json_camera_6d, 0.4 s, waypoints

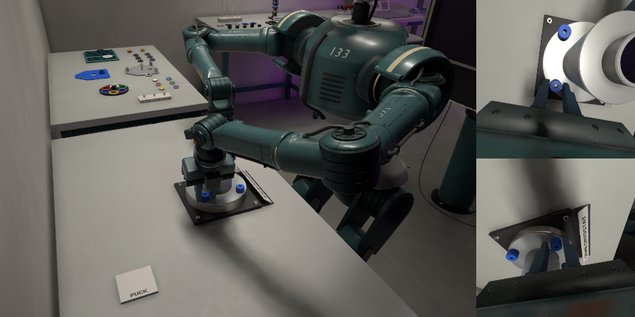R -35 22 1016, 8 96 26, 94 -16 31, 27. L -78 88 904, -12 68 72, 94 -16 31, 25. Base. Camera 593, 2 -86 -51
{"right": {"position": [-0.035, 0.022, 1.016], "rotation": [-0.343, -0.217, 0.914, 0.936, -0.159, 0.314], "gripper": 0.027}, "left": {"position": [-0.078, 0.088, 0.904], "rotation": [-0.331, -0.711, 0.620, 0.936, -0.162, 0.314], "gripper": 0.025}, "base": [0.000, 0.000, 0.000]}

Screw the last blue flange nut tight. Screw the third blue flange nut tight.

{"right": {"position": [-0.034, 0.023, 1.016], "rotation": [-0.169, -0.236, 0.957, 0.985, -0.058, 0.160], "gripper": 0.000}, "left": {"position": [-0.079, 0.088, 0.905], "rotation": [-0.156, -0.730, 0.665, 0.986, -0.071, 0.153], "gripper": 0.000}, "base": [0.000, 0.000, 0.000]}
